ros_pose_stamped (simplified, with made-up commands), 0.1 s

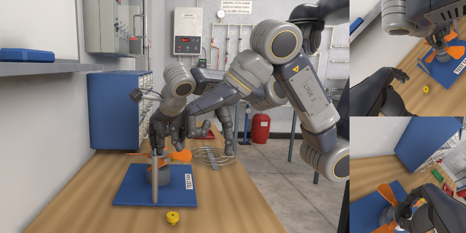R 575 6 117, 0 0 -100, 38 -92 -1, 25, tips 16 26 124, 23 65 125, 6 67 125, -10 43 56, -22 41 51. L 464 219 196, 0 0 -100, -97 26 0, 84, tips 15 3 124, 24 -97 126, 7 -96 125, -10 -40 66, -21 -39 59. Base. Camera 521 693 359, 1 -98 -21, -100 -1 2
right_pose: {position: {x: 0.5746, y: 0.0057, z: 0.1174}, orientation: {x: -0.981, y: -0.196, z: 0.000, w: 0.003}}
right_gripper: {position: 0.0249}
right_thumb: {thumb_x: 0.0160, thumb_y: 0.0265, thumb_z: 0.1243}
right_index: {index_x: 0.0234, index_y: 0.0655, index_z: 0.1251}
right_middle: {middle_x: 0.0062, middle_y: 0.0673, middle_z: 0.1253}
right_ring: {ring_x: -0.0101, ring_y: 0.0425, ring_z: 0.0559}
right_little: {little_x: -0.0218, little_y: 0.0414, little_z: 0.0510}
left_pose: {position: {x: 0.4642, y: 0.2189, z: 0.1965}, orientation: {x: 0.610, y: -0.793, z: 0.001, w: 0.000}}
left_gripper: {position: 0.0843}
left_thumb: {thumb_x: 0.0149, thumb_y: 0.0028, thumb_z: 0.1243}
left_index: {index_x: 0.0236, index_y: -0.0966, index_z: 0.1257}
left_middle: {middle_x: 0.0066, middle_y: -0.0965, middle_z: 0.1254}
left_ring: {ring_x: -0.0097, ring_y: -0.0399, ring_z: 0.0662}
left_little: {little_x: -0.0210, little_y: -0.0391, little_z: 0.0594}
base: {forward: 0.0000, left: 0.0000, turn_left: 0.000}

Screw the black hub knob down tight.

right_pose: {position: {x: 0.5732, y: 0.0059, z: 0.1169}, orientation: {x: -0.919, y: -0.395, z: 0.001, w: 0.002}}
right_gripper: {position: 0.0317}
right_thumb: {thumb_x: 0.0150, thumb_y: 0.0225, thumb_z: 0.1243}
right_index: {index_x: 0.0234, index_y: 0.0695, index_z: 0.1250}
right_middle: {middle_x: 0.0061, middle_y: 0.0704, middle_z: 0.1253}
right_ring: {ring_x: -0.0101, ring_y: 0.0425, ring_z: 0.0589}
right_little: {little_x: -0.0217, little_y: 0.0414, little_z: 0.0530}
left_pose: {position: {x: 0.4637, y: 0.2189, z: 0.1969}, orientation: {x: 0.610, y: -0.793, z: 0.001, w: 0.000}}
left_gripper: {position: 0.0847}
left_index: {index_x: 0.0235, index_y: -0.0967, index_z: 0.1257}
left_middle: {middle_x: 0.0067, middle_y: -0.0966, middle_z: 0.1254}
left_ring: {ring_x: -0.0097, ring_y: -0.0398, ring_z: 0.0662}
left_little: {little_x: -0.0216, little_y: -0.0392, little_z: 0.0594}
